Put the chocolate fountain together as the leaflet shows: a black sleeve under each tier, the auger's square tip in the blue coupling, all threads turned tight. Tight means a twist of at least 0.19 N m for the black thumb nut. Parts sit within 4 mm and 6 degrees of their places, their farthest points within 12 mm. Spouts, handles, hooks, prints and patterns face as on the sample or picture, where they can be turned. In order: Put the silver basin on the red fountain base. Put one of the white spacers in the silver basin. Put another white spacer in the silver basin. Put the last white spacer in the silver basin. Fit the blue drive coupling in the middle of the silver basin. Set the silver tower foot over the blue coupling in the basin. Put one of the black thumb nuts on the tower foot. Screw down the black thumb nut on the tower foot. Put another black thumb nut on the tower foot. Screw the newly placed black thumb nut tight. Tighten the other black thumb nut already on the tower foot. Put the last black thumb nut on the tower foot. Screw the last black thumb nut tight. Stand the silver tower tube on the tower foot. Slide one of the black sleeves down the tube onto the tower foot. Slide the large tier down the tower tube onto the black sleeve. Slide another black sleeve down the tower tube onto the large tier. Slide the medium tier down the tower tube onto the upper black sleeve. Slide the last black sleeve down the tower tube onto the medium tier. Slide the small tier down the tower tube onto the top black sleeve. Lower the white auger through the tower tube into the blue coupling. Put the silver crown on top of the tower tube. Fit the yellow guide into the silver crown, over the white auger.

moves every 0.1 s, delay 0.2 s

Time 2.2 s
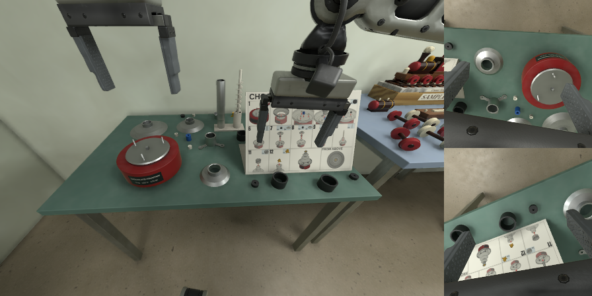C540 R536549309500600500401500512110e599506276 L467522311500600500401500512110e408482272 E507539

hold
R500497500 L500497500
R500490500e500491500 L500490500e500491500
R500482500e500482500 L500482500e500482500
R500478500e500478500 L500478500e500478500
R500480500e500479500 L500480500e500479500
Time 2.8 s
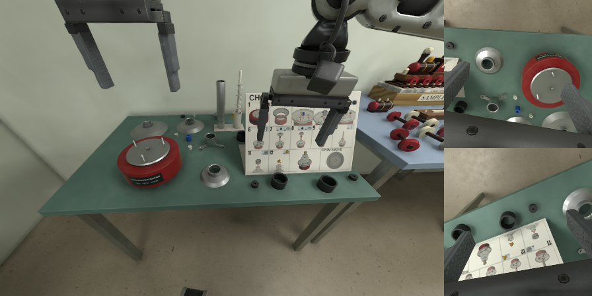C540 R536548309500600500401500512110e598507276 L467522311500600500401500512110e408483271 E507539

R500485500e500483500 L500485500e499483500
hold
hold
hold
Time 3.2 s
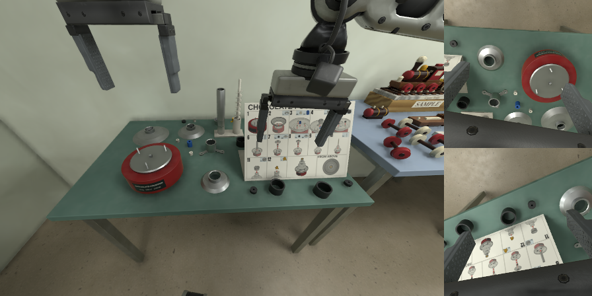C540 R536549309500600500401500512110e598506276 L467522310500600500401500512110e408482272 E507539

hold
hold
R501480501501503500460 L499480510505499500460
R503463501501506500500 L497463523512499500500
R506470501502510501500 L494468537521499501500e505491494
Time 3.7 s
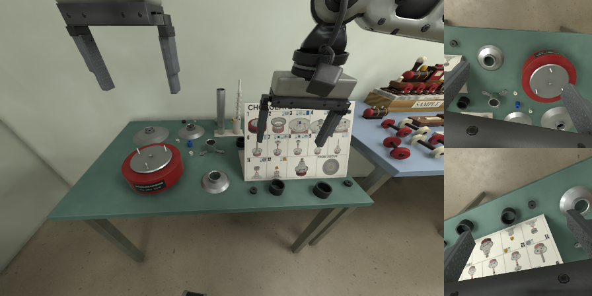C540 R536549309500600500401500512110e599506276 L467522311500600500401500512110e408482272 E507539

R508489503503513502500 L491482551528500501500
R510498505505517502500 L489481564536502502500e492506501
R510499505505520502500 L488471570542503504500
R511498504505522503500 L489459566544506505500
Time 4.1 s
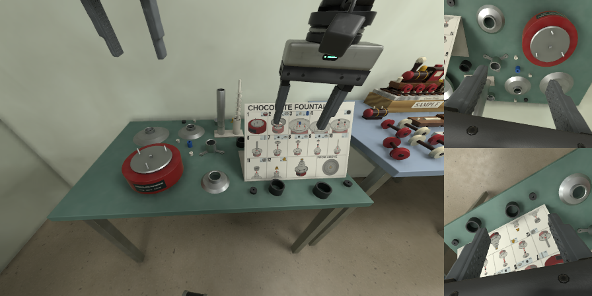C540 R538539310499600503403498526070e599502273 L464511326499596528401496511070e409480270 E507539

R512498504505522504500 L492450558544509507500e488510501
R512498505505521504500 L496442546543511510500e488511501
R512497505505521504500 L501438535542513512500e489509499
R513497504505522504500 L507436523541515515500e489507497
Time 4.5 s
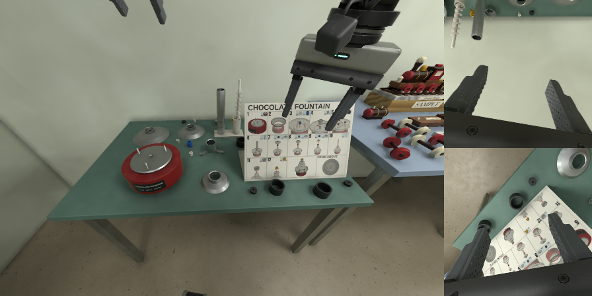C540 R543538312497599511416491554070e604502269 L460494353498562578402482512070e405483270 E507539

R513497505505522505500 L512437511540516517500e489507497
R513497505505522506500 L517441499538516520500
R513497505505522506500 L521448490536516522500
R513496505505521506500e508499487 L525457482534515524500
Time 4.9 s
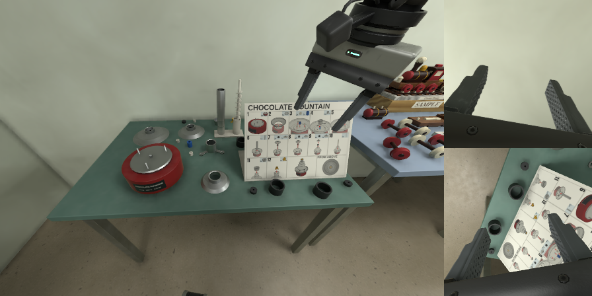C540 R548537314495598520439481577070e608502264 L462467364509509599412454512070e401486270 E507539

R513496505504521506500 L528468476531515526500
R514495504504522507500 L529481473526515525500
R514495505505522507500 L527493473521515523500
R515495505505522507500 L525505475516515521500
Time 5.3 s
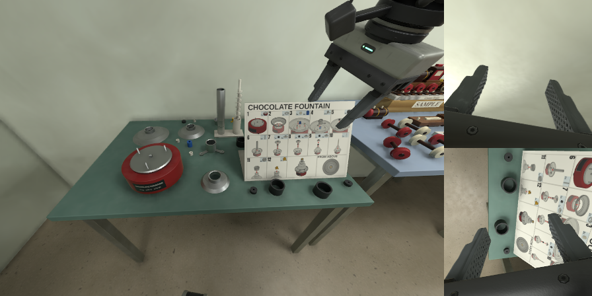C540 R554535316494596529468471590070e612502259 L472448357535469588436423499070e397490269 E507539

R514495505505521508500 L523513476511515519500
R515495504505521509500 L520519477506515516500
R515495504505522509500 L518522476501516514500
R515494505505522509500 L514525476498517512500
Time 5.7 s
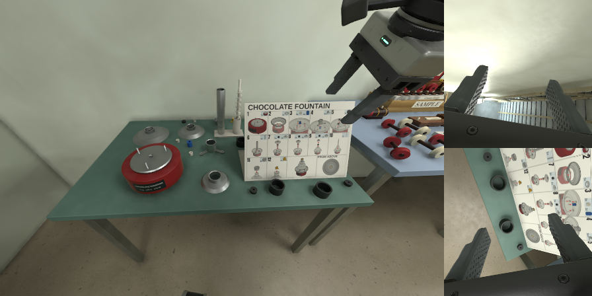C540 R560533319494593537502463593070e616504254 L483449346564465569462408489070e393493268 E507539

R516494505505521509500 L512526475496517510500e496496487
R516494504505521510500 L510527475496516511500e495500491
R516493504505521510500 L508528474498516513500e494504495
R517493504505521511500 L504532474501515516500e493507497
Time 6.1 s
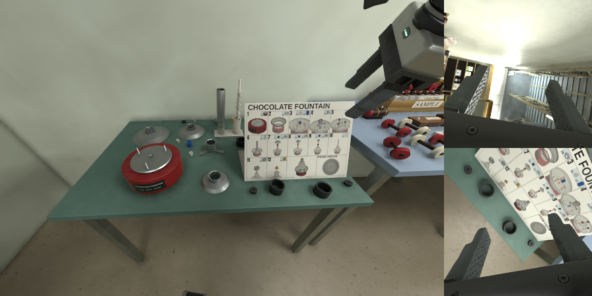C540 R567530321495589546537459584070e619506249 L489459336583479551477403497070e391491262 E507539

R517493504505521511500 L500536477505513519500e492509498
R517493503505521511500 L496541481509510523500e492510499
R518493503506521512500 L490547486512508526500e492512500
R518493503506520512500 L481555496515505532500e492514500
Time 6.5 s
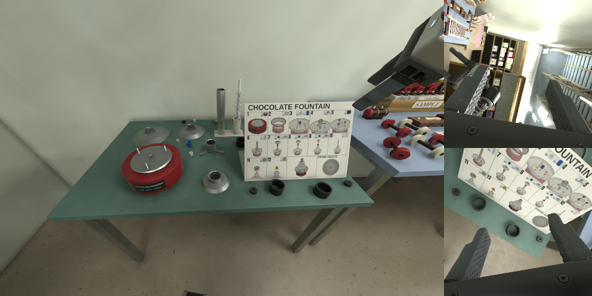C540 R574528322497584553567462564070e622508245 L491473325595500532500400498070e389494260 E507539

R519492503506520512500 L471560505518502537500e493515502
R519492503506520513500 L458562516518499541500e493516503
R519492503506520513500 L446559525518495543500e493517504
R520492503506520513500 L432550533517489545500e493515502
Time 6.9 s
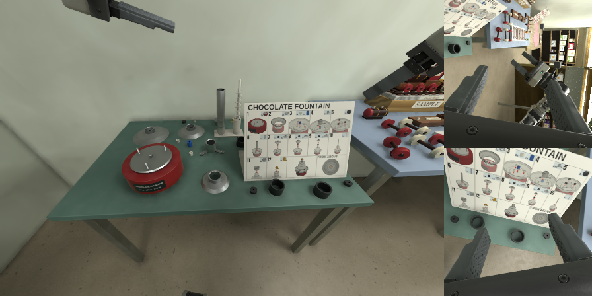C540 R582524324500579561588472537070e625511240 L483496323589536528543413477070e385500260 E507539

R519492502506520513500 L421539536517484545500e494513500
R518493501506518512500 L421523534515482540500
R515494501505514510500 L428510529513482532500
R512495501503510508500 L447500520510486522500
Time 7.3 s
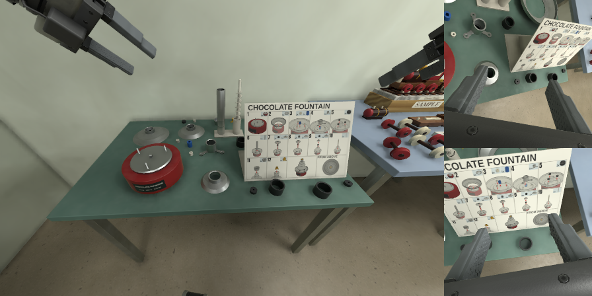C540 R590521325504574567599489507070e626513236 L455518335546572552589464471070e382507261 E507539

R507497500502507505500 L467496513508490514500
R504499500 L484497507505495507500e499503501
R501500500501501500500 Le500503502
R500500500
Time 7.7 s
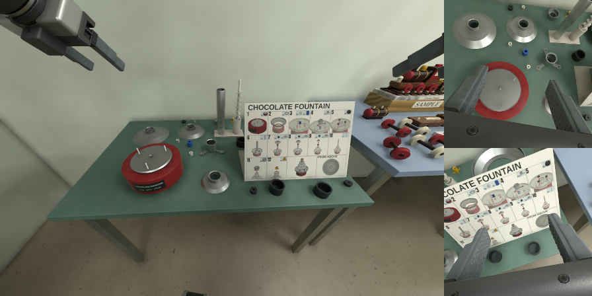C540 R595519325507571570599501490070e627515234 L432519344508572569599501488070e381509260 E507539

R500500500500500500500
hold
hold
B501500498
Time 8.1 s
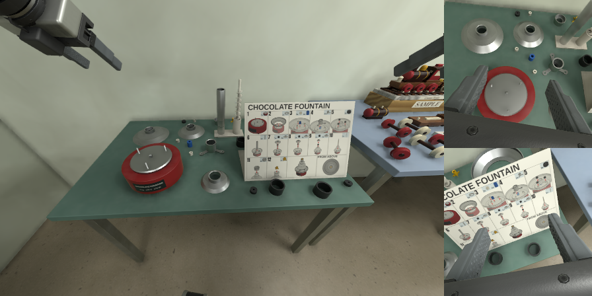C540 R596519325507570571599501489070e627515234 L431519345505571570599503489070e381510260 E507539

B503500492
R500500500 B507500483
B511500474
R501500500 L501500501 B515500466
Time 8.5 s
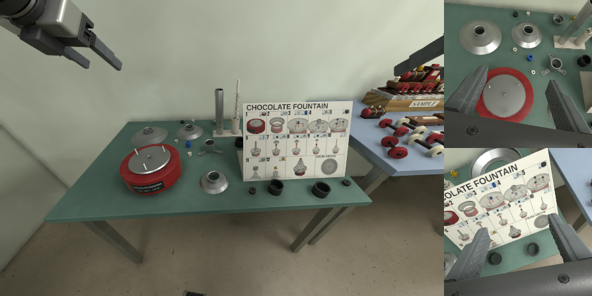C540 R596518325507570571599501489070e627515234 L431519345506571570599503489070e380510259 E507539

L501500501 B518499458
B521499450
R501501500 B524499443
B527498437
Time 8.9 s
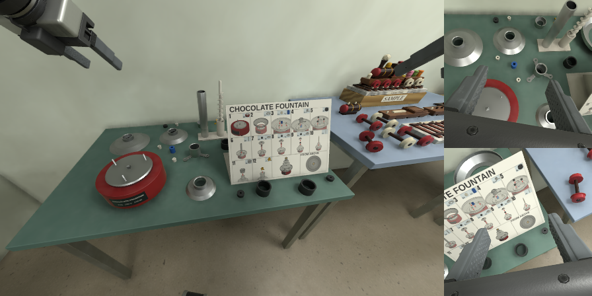C540 R596518325507570571599501489070e627515235 L431519345506571570599503489070e380509257 E507539

L501500501 B529498431
R501500500 B530498427
B532498423
B534497420
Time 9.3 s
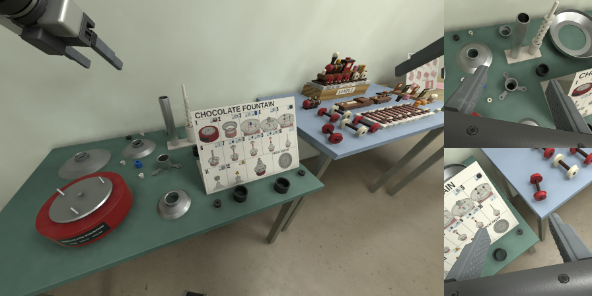C540 R596519325507570571599501489070e627515235 L431519345506571570599503489070e379509255 E507539

B535497418
R501501500 B534497417
B534498417
B534498418
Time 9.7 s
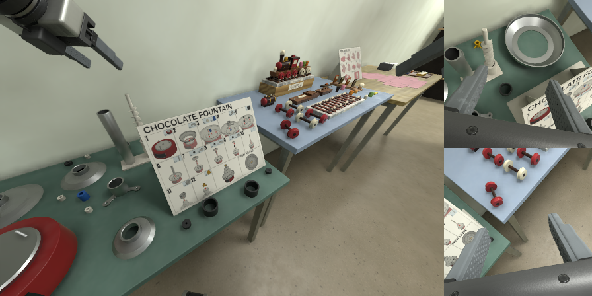C540 R596518325507570571599501489070e627515235 L431519345506571570599503489070e379509255 E507539

B534497420
B532497423
B530498427
B528499432
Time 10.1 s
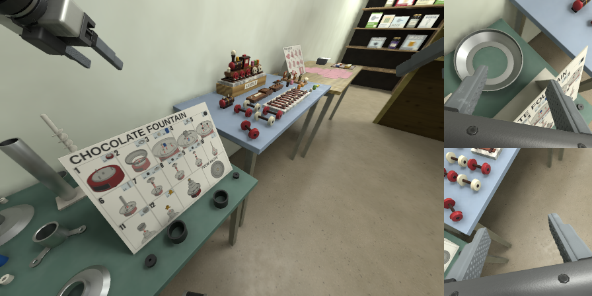C540 R596519324507570571599501489070e627515235 L431519345506571570599503489070e379509255 E507539

B527499438
B524499444
L500500499 B521499451
R499499500 B517499458
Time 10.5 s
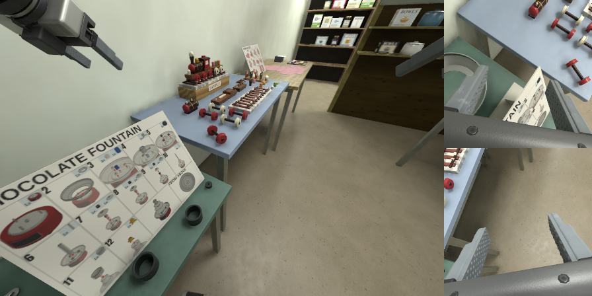C540 R596519324507570571599501489070e627515235 L431519345505571570599503489070e380509257 E507539

L499500499500500500500 B514499466
B510500475
R500500500 B507500484
R499500500 L498500499 B503500493
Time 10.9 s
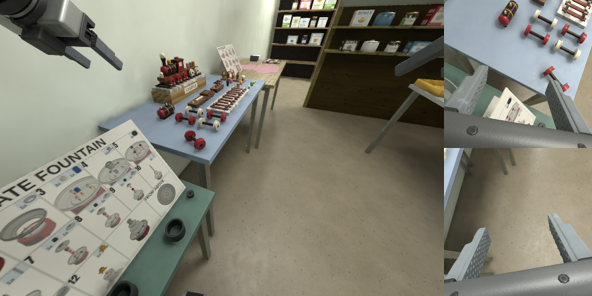C540 R596518325507570571599501489070e627515234 L431519345505571570599503489070e380509259 E507539

hold
hold
hold
hold
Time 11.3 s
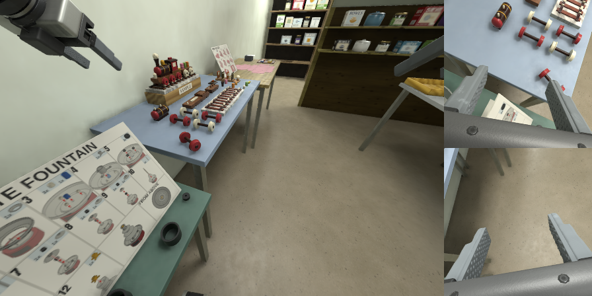C540 R596519325507570571599501489070e627515234 L431519345505571570599503489070e381509260 E507539

hold
B496500496
B486500488
B474501477
R501499497 B463501467
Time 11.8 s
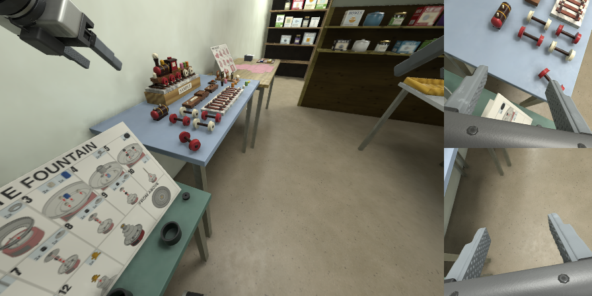C540 R596519325507570571599501489070e627515235 L431519345506572570599503489070e381509260 E507539

L501499499 B454502458
B446502451
R500499498 B440503445
R500499498 B436503441
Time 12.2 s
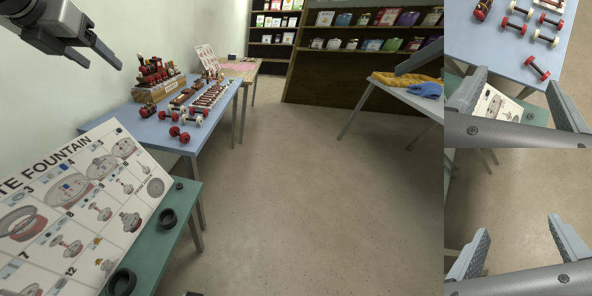C540 R596519325507570571599501489070e627515239 L431519345505572570599503489070e380509261 E507539

B434504439
L500500500 B434504439
B436504441
B440503445
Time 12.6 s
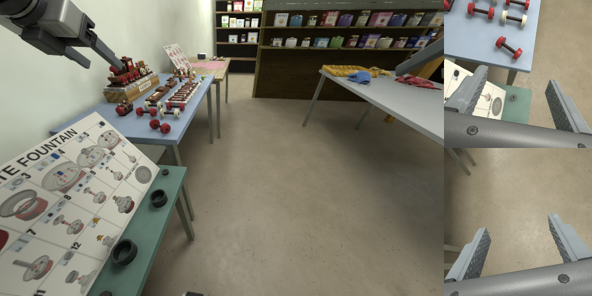C540 R596519325507570571599501489070e627515240 L431519345505571570599503489070e380509261 E507539

B446502451
B454502458
B463502466
R499500502 L499501501 B473501475
